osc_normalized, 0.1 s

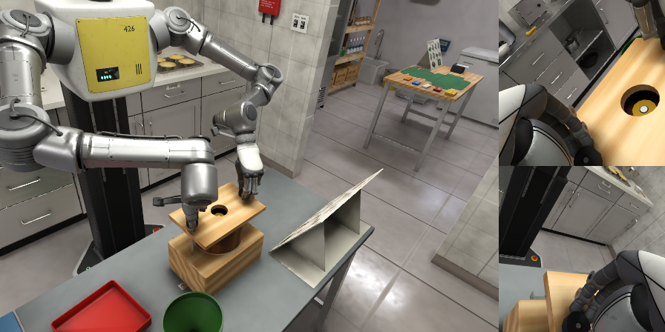R 603 -83 254, 1 1 -100, -80 60 0, 23, tips 15 32 134, 26 71 135, 6 71 135, -11 47 60. L 599 119 255, -2 -1 -100, -92 39 1, 24, tips 15 -31 133, 26 -72 135, 7 -71 135, -11 -47 60. Base. Camera 1099 -467 865, -53 64 -56, 72 69 10

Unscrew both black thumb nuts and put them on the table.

[-0.001, 0.002, 0.001, -0.011, 0.009, 0.349, 0.84, 0.000, 0.000, 0.000, 0.000, 0.000, 0.000, 0.000, 0.000, 0.000, 0.000, 0.000, 0.000, 0.005, 0.002, 0.006, 0.004, -0.001, 0.358, 0.82, 0.000, 0.000, 0.000, 0.000, 0.000, 0.000, 0.000, 0.000, 0.000, 0.000, 0.000, 0.000, 0.000, 0.000, 0.000]
